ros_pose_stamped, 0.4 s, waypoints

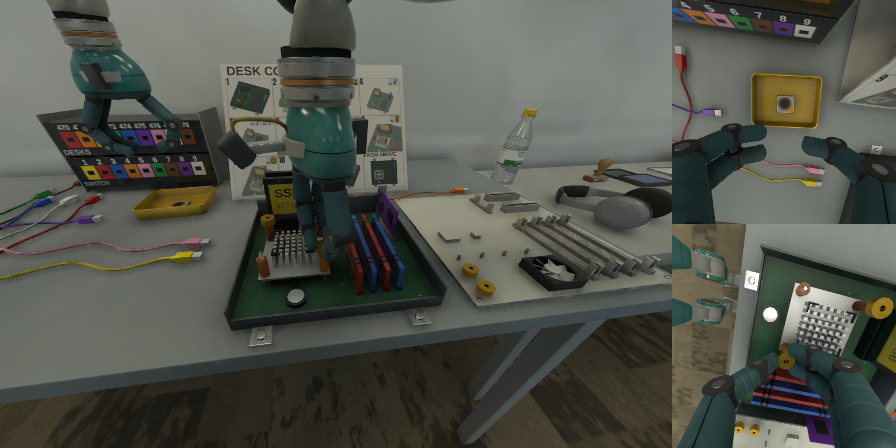R 407 -28 72, 1 0 -100, 96 28 0, 8, tips 0 -13 145, 12 12 146, -12 12 146. L 647 263 125, 9 1 -100, 6 -100 -1, 33, tips 0 26 130, 12 -24 131, -12 -25 131. Base. Head -8 33. Camera 196 -12 236, 83 -12 -54, -14 -99 0
right_pose: {position: {x: 0.4071, y: -0.0283, z: 0.0723}, orientation: {x: 0.601, y: 0.800, z: 0.000, w: 0.004}}
right_gripper: {position: 0.0079}
right_thumb: {thumb_x: 0.0000, thumb_y: -0.0132, thumb_z: 0.1451}
right_index: {index_x: 0.0115, index_y: 0.0116, index_z: 0.1459}
right_middle: {middle_x: -0.0115, middle_y: 0.0120, middle_z: 0.1463}
left_pose: {position: {x: 0.6470, y: 0.2634, z: 0.1250}, orientation: {x: -0.999, y: -0.031, z: -0.044, w: 0.005}}
left_gripper: {position: 0.0334}
left_thumb: {thumb_x: 0.0000, thumb_y: 0.0260, thumb_z: 0.1301}
left_index: {index_x: 0.0115, index_y: -0.0245, index_z: 0.1307}
left_middle: {middle_x: -0.0115, middle_y: -0.0246, middle_z: 0.1309}
base: {forward: 0.0000, left: 0.0000, turn_left: 0.000}
head: {pan: -0.141, tilt: 0.575}

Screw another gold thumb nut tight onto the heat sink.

right_pose: {position: {x: 0.4080, y: -0.0264, z: 0.0723}, orientation: {x: 0.883, y: 0.469, z: 0.004, w: 0.004}}
right_gripper: {position: 0.0000}
right_thumb: {thumb_x: 0.0000, thumb_y: -0.0006, thumb_z: 0.1397}
right_index: {index_x: 0.0115, index_y: 0.0036, index_z: 0.1424}
right_middle: {middle_x: -0.0115, middle_y: 0.0030, middle_z: 0.1428}
left_pose: {position: {x: 0.6474, y: 0.2634, z: 0.1255}, orientation: {x: -0.999, y: -0.032, z: -0.044, w: 0.006}}
left_gripper: {position: 0.0333}
left_thumb: {thumb_x: 0.0000, thumb_y: 0.0263, thumb_z: 0.1301}
left_index: {index_x: 0.0115, index_y: -0.0241, index_z: 0.1308}
left_middle: {middle_x: -0.0115, middle_y: -0.0241, middle_z: 0.1308}
base: {forward: 0.0000, left: -0.0002, turn_left: 0.000}
